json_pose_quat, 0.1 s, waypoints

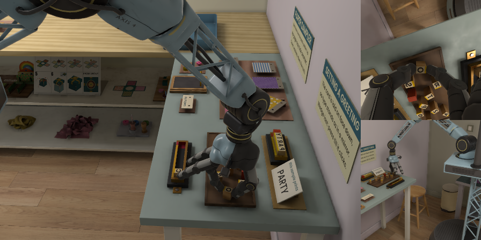R 750 3 38, -7 5 -100, -85 52 9, 19, tips 0 -22 176, 30 125 157, 0 21 179, -30 125 157. Base. Camera 570 -680 731, 7 82 -56, 99 -10 -3
{"arm": {"position": [0.750, 0.003, 0.038], "rotation": [0.019, 0.488, -0.872, -0.039], "gripper": 0.019, "thumb": [0.000, -0.022, 0.176], "index": [0.030, 0.125, 0.157], "middle": [0.000, 0.021, 0.179], "ring": [-0.030, 0.125, 0.157]}, "base": [0.000, 0.000, 0.000]}

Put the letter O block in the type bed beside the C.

{"arm": {"position": [0.750, 0.003, 0.040], "gripper": 0.004, "thumb": [0.000, -0.018, 0.174], "index": [0.030, 0.118, 0.163], "middle": [0.000, 0.013, 0.176], "ring": [-0.030, 0.118, 0.163]}, "base": [-0.001, 0.000, 0.000]}
